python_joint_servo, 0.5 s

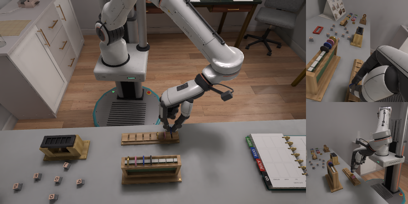R joints -49 35 82 -72 107 124, 565 319 109, 34 -7 -94, -6 -100 5, 0, tips 22 57 176, 24 77 178, 9 62 98, -14 57 88, -30 57 79. Torso joints 437. Camera 888 264 657, -63 -3 -78, -4 100 0
arm.servo_j([-0.859, 0.616, 1.431, -1.252, 1.875, 2.173])
arm.gripper.move(0.000)
arm.move_thumb(0.022, 0.057, 0.176)
arm.move_index(0.024, 0.077, 0.178)
arm.move_middle(0.009, 0.062, 0.098)
arm.move_ring(-0.014, 0.057, 0.088)
arm.move_little(-0.030, 0.057, 0.079)
torso.move(0.437)

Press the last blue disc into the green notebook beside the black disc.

arm.servo_j([-0.722, 0.666, 1.179, -1.367, 1.990, 1.890])
arm.move_thumb(0.022, 0.067, 0.173)
arm.move_index(0.025, 0.069, 0.175)
arm.move_middle(0.009, 0.062, 0.091)
arm.move_ring(-0.014, 0.059, 0.081)
arm.move_little(-0.030, 0.059, 0.074)
